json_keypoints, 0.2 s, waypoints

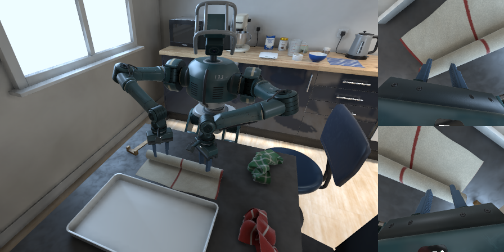R 454 -104 73, 0 0 -100, 64 -77 0, 44. L 455 110 74, 1 0 -100, -65 -76 0, 44. Base. Camera 1109 299 705, -78 -31 -54, -37 93 0
{"right": {"points": [453.2, -104.2, 192.8, 433.3, -79.8, 72.7, 473.8, -128.9, 72.9]}, "left": {"points": [454.2, 110.1, 193.7, 434.4, 85.6, 73.6, 475.6, 134.2, 73.8]}, "base": [0.0, 0.0, 0.000]}

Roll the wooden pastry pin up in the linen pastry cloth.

{"right": {"points": [453.2, -104.3, 192.5, 433.3, -80.0, 72.4, 473.9, -129.1, 72.6]}, "left": {"points": [454.9, 109.4, 192.7, 435.2, 84.9, 72.6, 476.3, 133.6, 72.8]}, "base": [-0.1, 0.0, 0.000]}
